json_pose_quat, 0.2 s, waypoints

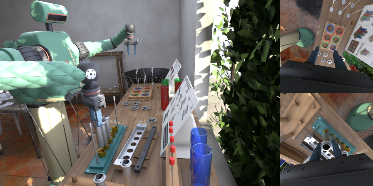R 583 -431 188, 0 0 -100, -86 50 0, 34. L 465 432 373, 0 0 -100, 99 17 0, 46. Camera 946 -962 510, -28 90 -32, 96 27 -7
{"right": {"position": [0.583, -0.431, 0.188], "rotation": [0.000, 0.498, -0.867, 0.000], "gripper": 0.034}, "left": {"position": [0.465, 0.432, 0.373], "rotation": [0.001, -0.643, -0.766, 0.002], "gripper": 0.046}}

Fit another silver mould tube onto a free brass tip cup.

{"right": {"position": [0.582, -0.432, 0.176], "gripper": 0.023}, "left": {"position": [0.464, 0.432, 0.373]}}
